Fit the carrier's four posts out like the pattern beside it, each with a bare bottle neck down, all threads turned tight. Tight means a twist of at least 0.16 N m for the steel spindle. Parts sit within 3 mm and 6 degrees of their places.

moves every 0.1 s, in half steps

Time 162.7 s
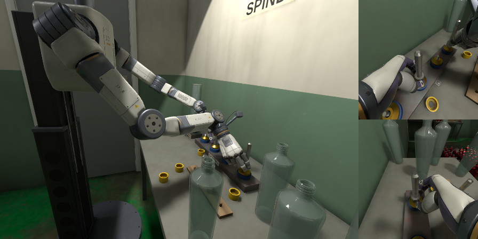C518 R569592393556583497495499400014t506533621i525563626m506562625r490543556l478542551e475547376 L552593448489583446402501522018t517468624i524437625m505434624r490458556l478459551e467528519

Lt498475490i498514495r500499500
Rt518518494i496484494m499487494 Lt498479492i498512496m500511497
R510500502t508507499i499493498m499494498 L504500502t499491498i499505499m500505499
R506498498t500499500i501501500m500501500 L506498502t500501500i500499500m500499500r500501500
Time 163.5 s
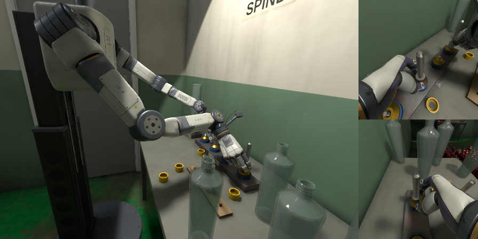C518 R570592393556583500500500400026t506527622i525569626m507568625r490542557l478542551e474548373 L553593448490583445401500517030t516475625i524431625m505429624r490458557l478459551e467527520

R500500494500460500500t509488503i499506500m500509500l501498506 L494502498500460500500t499509499m501497501r500501506l500502506
R500500496500456500500t505497501m500502500 L492498496498456500500t499502500i499499500r500500504
R500500494502450498500t502501500m500498500r500500502l500499503 L492500498500450500500r500500502l500500503
R502500494502442500500r500500502l500500502 L494500500500442500500t500498500r500500502l501500502e448572473
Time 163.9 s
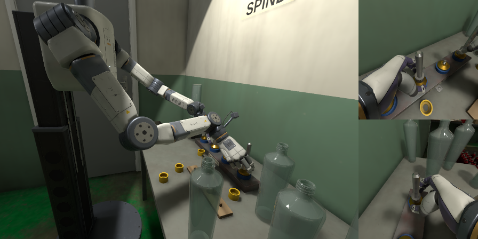C518 R570592392554583513523499403044t515517624i524575626m506576625r490540562l479540557e469551362 L552593448503583444400499494042t515483624i524425625m506426625r490460562l478461557e461534521

R502500492500436500500t500502500l500500502e478494404 L496500498500434500500r500500502
R504500494500428500500r500500502e486480400 L496500496500428498500t500499500r500500502l501501502e457568439
R506502492500412500500r500500502 L494502494500410500500r500500502
R508500492502404500500l501500501 L494500494500404498500
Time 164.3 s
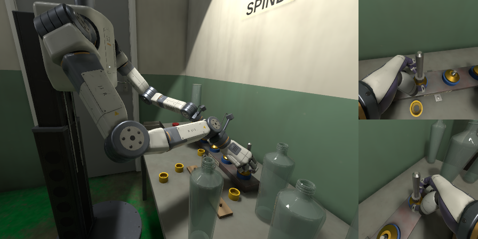C518 R570592392544583534562500421040t515519624i524575626m506575625r490540564l478539559e466548343 L552593448526583450412499453040t515481624i523426625m506426625r490460565l479461559e452547510

R506496492502432498500 L494498494500430498500e488536414
R502496494502468498500 L496500498502466500500
R500500502 L500502502
hold
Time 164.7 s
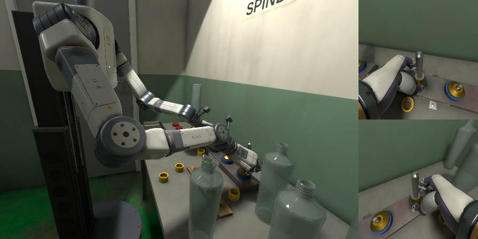C518 R570592392529582549587499450040t515519624i524575626m506574625r490540566l479539559e467542334 L552593448543583464436500423040t515481625i523426625m506426625r490460566l479461559e451551499

L500500500500500500500
Ri500499499
Lt500495500i500505500m500505500
hold
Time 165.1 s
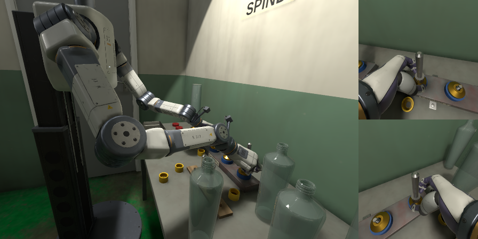C518 R570592392529582549587500450040t515519624i524574625m506574625r490540566l479539559e467542334 L552593448543583464436500423038t515480625i523427625m506427625r490460566l479461559e451551499

Lt500495500i500505500m500505500
Lt500495500i500505500m500505500
Lt500496500i500505500m500505500
Lt500495500i500505500m500505500
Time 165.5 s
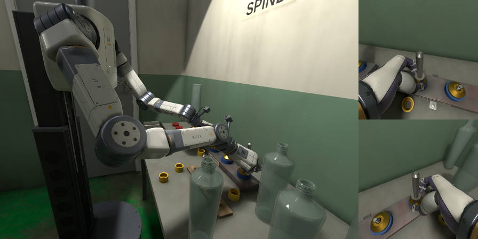C518 R570592392529582549587500450040t515519624i524574625m506574625r490540566l479539559e467542334 L552593448543583464436500423025t515474625i523434626m506433626r490460566l479461559e451551499

Lt500495500i500505500m500501500
Lt500500499i500506500
Lt500492498i500504499m500505498
Lt501481494i499508497m499510496r500500497l500499498
Lt502478493i498509496m499511495l501500497
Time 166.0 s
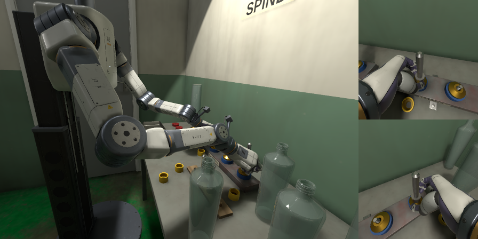C518 R570592392529582549587500450040t515519624i524574625m506574625r490540566l479539559e467542334 L552593448543583464436500423021t515472624i524437626m506435625r490460564l479461558e451551499

Lm499510497
R498500500500506500500 L500500500500506500500i499510497r500500497l501500497
R496500504500526500500e496518524 L502502500500528500500t503477493i499511497m500512496
R494500508500548500500 L502502502500550500500t503480494i499510497m500510496r500500497l500500498
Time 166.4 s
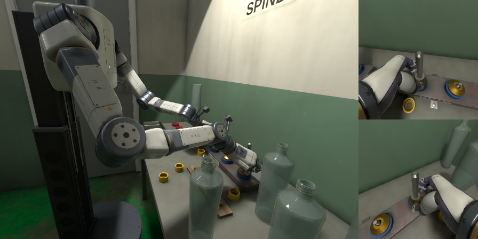C518 R570592392533582546582500442040t515519624i524574625m506574625r490540566l479539559e466543335 L552593448539583461429500430020t516471624i524437625m506436625r491460561l479461555e451551501

R494500512500564500500 L502502502498564500500t502479493i498511496m500510496r500500497l500500498
R496500510500570500500 L502502500498568502500t500476492i498512496m500511496l500500498
R498500508500570500500e514524594 L502500500498570502500t499473490i498513495m500512496r500499497l500499498e533442575
R498502508500568500500e522512594 L500500500500568502500t499473489
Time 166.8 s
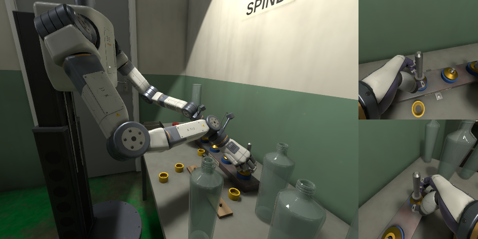C518 R570592393549582528550500413040t515519624i524574625m506574625r490540566l479539559e466550350 L552593448519583448406500466018t519470624i524438625m506437624r491460558l479460553e454544514

R500500508498562500500e526502588 L500500500498562500500t498473489l500499499
R502500508498554500500 L500500500498556500500t496473489r499499499l500499499
R502498504500548500500 L498500500498550502500
R502498504500546500500 L500500500498546502500e546440509
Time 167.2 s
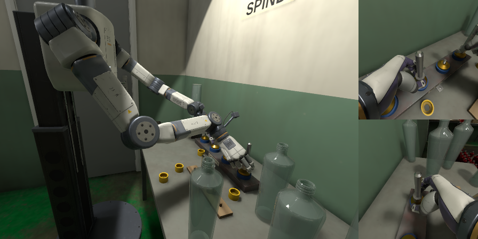C518 R571592393556582510517500401040t515519624i524574625m506574625r490540566l479539559e470550365 L552593448500583445400500499017t521470624i524437625m506437623r490459557l479459552e463530522

R500500504500544500500 L500500500498544502500t493473489i498514495r500498499l500499499
R500500504500540502500 L500500500498542500500
R500500502500526500500 L498500500498530500500t491473489i498513496m500509499
hold
